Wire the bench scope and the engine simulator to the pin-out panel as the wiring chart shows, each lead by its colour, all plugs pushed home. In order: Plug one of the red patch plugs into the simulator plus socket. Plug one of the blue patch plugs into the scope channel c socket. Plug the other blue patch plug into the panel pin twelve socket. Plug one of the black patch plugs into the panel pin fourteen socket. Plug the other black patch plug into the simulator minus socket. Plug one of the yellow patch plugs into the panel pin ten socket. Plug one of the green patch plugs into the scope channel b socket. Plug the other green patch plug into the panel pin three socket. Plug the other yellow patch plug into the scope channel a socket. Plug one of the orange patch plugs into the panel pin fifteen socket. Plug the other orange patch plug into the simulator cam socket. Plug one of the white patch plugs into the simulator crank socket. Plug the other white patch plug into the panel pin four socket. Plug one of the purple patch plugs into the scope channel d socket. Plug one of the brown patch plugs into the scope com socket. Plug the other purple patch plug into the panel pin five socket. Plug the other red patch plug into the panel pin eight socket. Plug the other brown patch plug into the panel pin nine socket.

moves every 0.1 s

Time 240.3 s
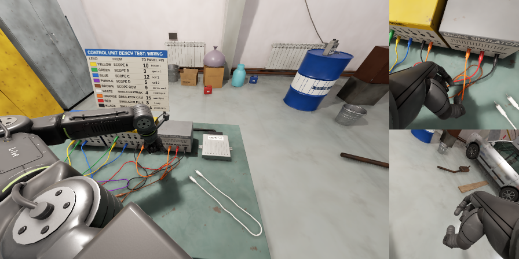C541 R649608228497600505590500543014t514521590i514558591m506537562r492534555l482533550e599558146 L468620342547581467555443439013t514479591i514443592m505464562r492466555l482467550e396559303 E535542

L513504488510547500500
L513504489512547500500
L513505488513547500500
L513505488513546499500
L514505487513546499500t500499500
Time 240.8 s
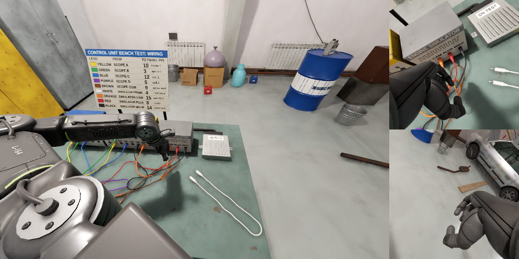C541 R649608228497600505590500543014t514521590i514558591m506537562r492534555l482533550e599558146 L473623337518589458498458409013t514479590i514443592m505464562r492466555l482467550e396559304 E535542

L513505487514546498500
L513505487514546498500
L512505486513546497500
L512506486513546497500
L512506486513546497500
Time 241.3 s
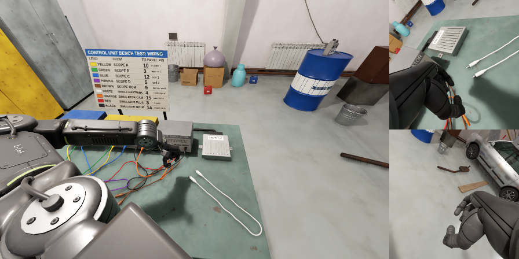C541 R649608228497600505590500543014t514521590i514558591m506537562r492534555l482533550e599558146 L478626332495596473435477427013t514478590i514443592m505464562r492466555l482467550e396559304 E535542

L512507486513546496500
L511507486511547496500
L510507487510547496500
L510507487510547497500
L510508487509547497500
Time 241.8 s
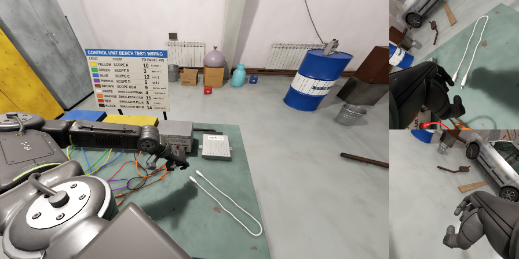C541 R649608228497600505590500543014t514521590i514558591m506537562r492534555l482533550e599558146 L484629327489599497402489486013t514478590i514443592m505464562r492466555l482467550e398559306 E535542

L510508487508547497500
L510508488507547498500
L510508488506547498500
L509509488504548499500
L509509488503548500500e525505527
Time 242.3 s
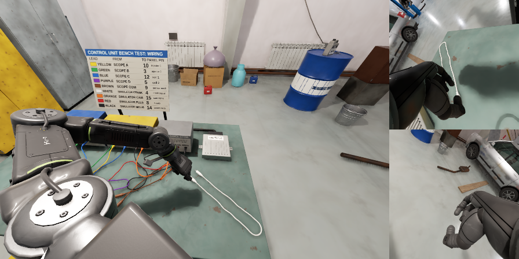C541 R649608228497600505590500543014t514521590i514558591m506537562r492534555l482533550e599558146 L488633322496599512417489555013t514478590i514443592m505464562r492466555l482467550e404561314 E535542

L509509489502548501500e531505529
L509509490501548502500e535504530
L509510490500549503500e539506530
L509510490499549504500e544505530
L508511490498548505500e547505528
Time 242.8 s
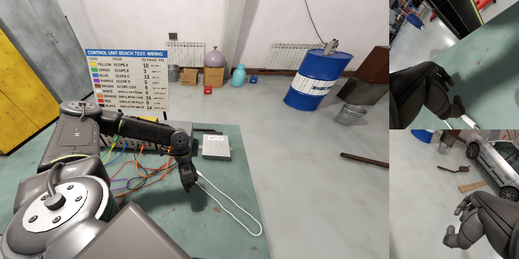C541 R649608228497600505590500543014t514521590i514558591m506537562r492534555l482533550e599558146 L493638318502599513478488597013t514478590i514443592m505464562r492466555l482467550e419563328 E535542

L508512491497548506500e551505526
L508512492497548507500e558498525
L507514493496548508500e567487524
Re500500500 L505514495496546508500e572481519
L502512498497540508500e564482512
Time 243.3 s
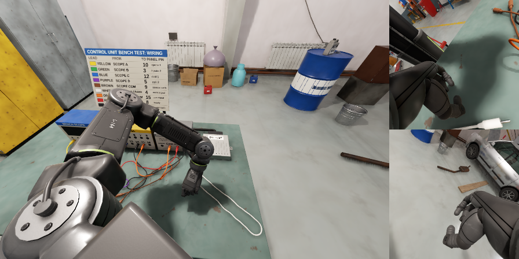C542 R649608228498600505590500543014t514521590i514558591m506537562r492534555l482533550e599558146 L496643314499600506549495587013t514478590i514443592m505464562r492466555l482467550e446561339 E535542

L501509500497533507500e553486506
L499506500498521505500e534491503
hold
hold
hold
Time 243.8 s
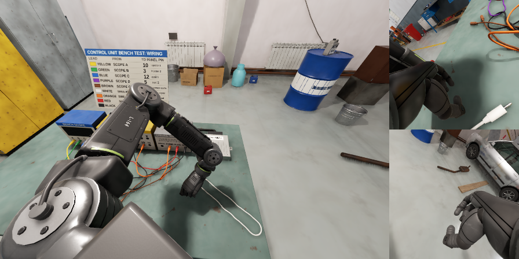C541 R649608228497600505590500543014t514521590i514558591m506537562r492534555l482533550e599558146 L496646315495600504569500573013t514478590i514443592m505464562r492466555l482467550e460557340 E535542

hold
L502502513
L505504525500499500500
L506507530
L505509526501499499500e509500500
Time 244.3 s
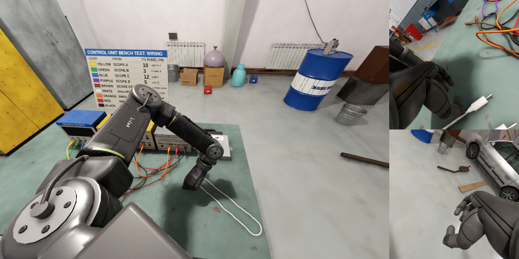C541 R649608228497600505590500543014t514521590i514558591m506537562r492534555l482533550e599558146 L497647322494600504568501573013t514478590i514443592m505464562r492466555l482467550e461558340 E535542

L504511523e515496500
L503511520
L502513513
L500514506
L499513501
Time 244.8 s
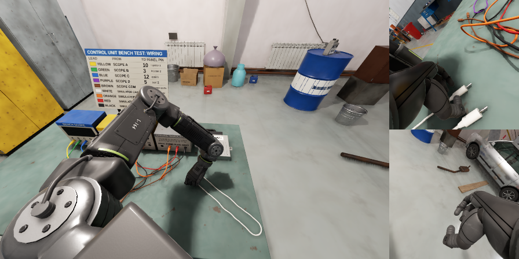C541 R649608228497600505590500543014t514521590i514558591m506537562r492534555l482533550e599558146 L499653329495600505568500573013t514478590i514443592m505464562r492466555l482467550e465559340 E535542

L499511500
L499507499
hold
hold
hold
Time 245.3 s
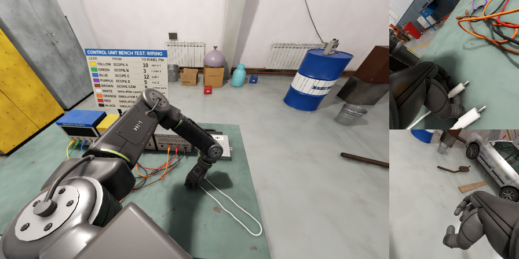C541 R649608228497600505590500543014t514521590i514558591m506537562r492534555l482533550e599558146 L499655329495600505568500573012t514478590i514443591m505464562r492466555l482467550e466561340 E535542

hold
L499499500t500497500i500503500
L499498500t500496500i500504500
Lt500496500i500504500
Lt500497500i500505500
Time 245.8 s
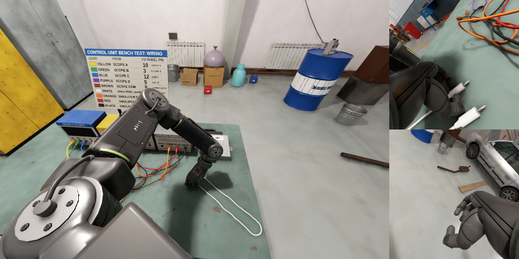C541 R649608228497600505590500543014t514521590i514558591m506537562r492534555l482533550e599558146 L499655329495600505568500573007t514474590i515447591m505464562r492466555l482467550e466561340 E535542

Li500505500
Lt500498500
Lt500498500i500505500
Lt500502500i500503500
L499498500t501494496i502508495m500500499r500500499l500500499
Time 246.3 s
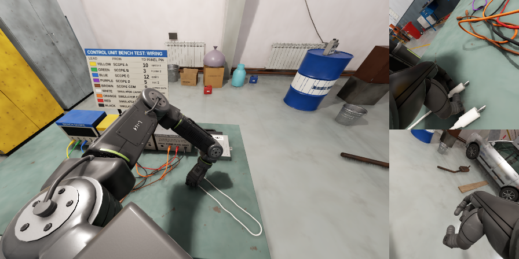C541 R649608228497600505590500543014t514521590i514558591m506537562r492534555l482533550e599558146 L499655329495600505568500573004t514474591i515452592m505464562r492466555l482467550e466561340 E535542

L499497500t502484491i503514490m500500497r500500497l500500498
L499493500t503477486i504518485l501500498
L499490499t503479487i504518486m500500497l501500498
L499483500t503479487i504520485m500500497r500500498l501499498
L500479500500498500500r500500498
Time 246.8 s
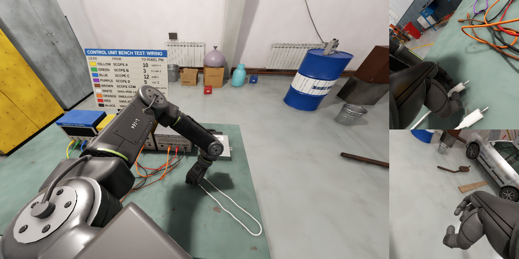C541 R649608228497600505590500543014t514521590i514558591m506537562r492534555l482533550e599558146 L499651329495600505568499573000t514471589i516453591m505464558r492466552l483467547e464559340 E535542

L499480501500491499500m500500497r500500498l500500498e490486500
L499484500501483497500r500500498l500500498
L496485500503470495500
L494484500504461493500m500500498r500500498l500500498
L491483501504454492500
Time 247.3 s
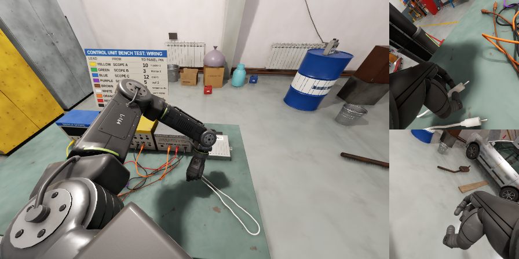C542 R649608228497600505590500543014t514521590i514558591m506537562r492534555l482533550e599558146 L498643329499600508535492593000t514470589i516453591m505464555r492467549l482466544e453554340 E535542

L489483501504452492500e434504487
Re500501501 L487485502503452493500t504480487m500499499r500499499l500499499e431512481
L486486502503452494500e433514477
L484488503502452494500
L484489503501452495500
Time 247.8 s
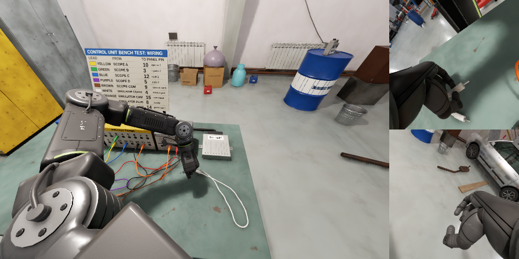C542 R649607228497600505590500543014t514521590i514558591m506537562r492534555l482533550e599558146 L493636330501599514461487591000t514470589i516453591m505463553r492466548l482466543e425557331 E535542

L484490504500452496500m500499499r500499499l500499500
L483491504499452497500
L483492504498452497500
L482494504497452498500
L482495505496452499500
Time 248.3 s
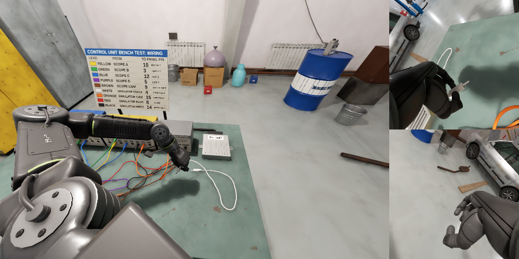C541 R649607228497600505590500543014t514521590i514558591m506537562r492534555l482533550e599558146 L485633332495599510409491540000t514470589i516453591m505462552r492465547l482465543e405560316 E535542

L482495505495452500500
L482496506494453500500
L482497506493453500500
L482498506491453500500
L481498506490453501500
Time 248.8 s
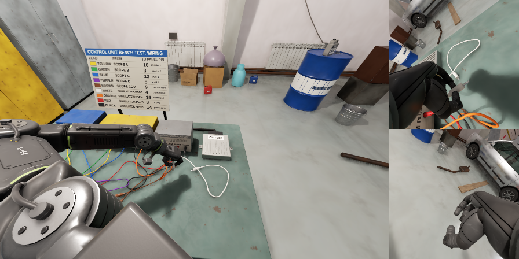C541 R649607228497600505590500543014t514521590i514558591m506537562r492534555l482533550e599558146 L477632335492600494405491470000t514470589i516453591m505462552r492465547l482465543e396561303 E535542

L481500506490453501500e490503481
L481500507489453501500e492507483
L481501508489453501500
L481502508488453501500
L481504508487453501500
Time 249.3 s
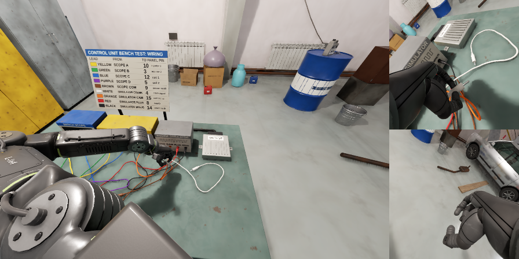C541 R649608228497600505590500543014t514521590i514558591m506537562r492534555l482533550e600558147 L469633338503596474448479417000t514470589i516453591m505462552r492465547l482465543e392564296 E535542

L481504508487453500500
L481505508487453500500
L481506507487453500500i505520483r499499500
L481507507487453500500
L482509507488453499500
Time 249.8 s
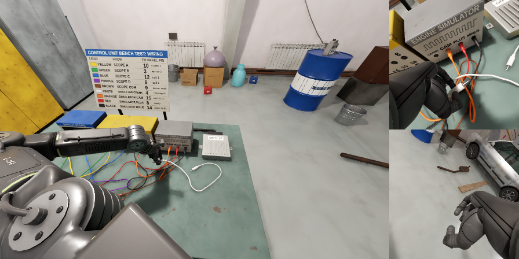C541 R649608228497600505590500543014t514521590i514558591m506537562r492534555l482533550e599558146 L462635341527590465515460409001t514470589i516453591m505462552r491464547l482465543e392564295 E535542

L483510507488453499500
L484511507489453499500
L486512507489453499500
L489512506491456498500
L493509504494469499500
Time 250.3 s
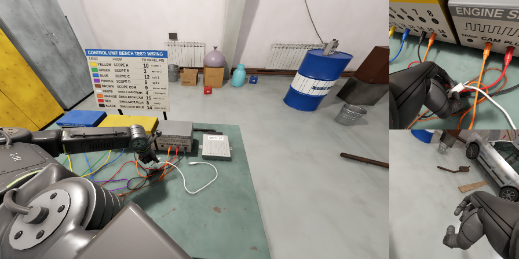C541 R649608228497600505590500543014t514521590i514558591m506537562r492534555l482533550e599558146 L456640344551584479566447447001t514470589i515453591m505462552r491464547l482465543e393563298 E535542

hold
hold
hold
hold
hold
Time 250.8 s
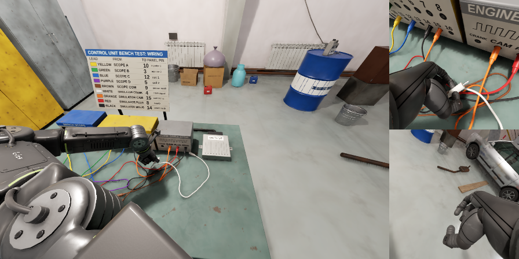C541 R649608228497600505590500543014t514521590i514558591m506537562r492534555l482533550e599558146 L456641345552583482570446453001t514470589i515453591m505462552r491464547l482465543e394563299 E535542

L497505502497484499500e503495507
L496511504495468498500
L496513504495462498500
L498511504496467499500
L499507507498479500500
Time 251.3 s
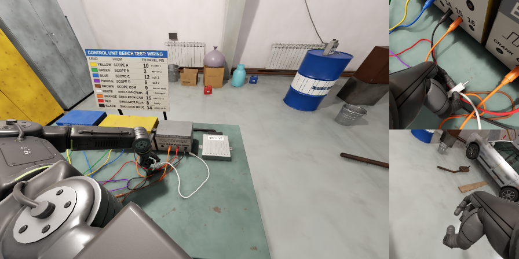C541 R649608228497600505590500543014t514521590i514558591m506537562r492534555l482533550e599558146 L455645347558582500581443489000t514470589i515453591m505462552r491464547l482465543e396561303 E535542

L500503510499490500500
L500501508
L500500504
hold
hold
L501501508
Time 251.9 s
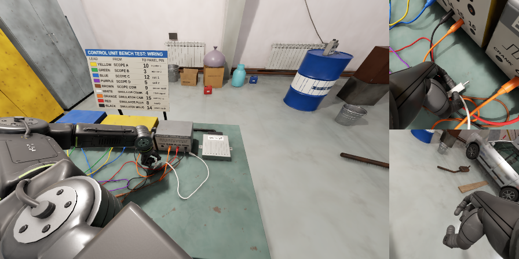C541 R649608228497600505590500543014t514521590i514558591m506537562r492534555l482533550e599558146 L455646350558582503582443494000t514470589i515453591m505462552r491464547l482465543e397561306 E535542

L502502517500499500500
L502502525t504480488i505521482
L503502528501499500500
L502501526501499500500
L502500521
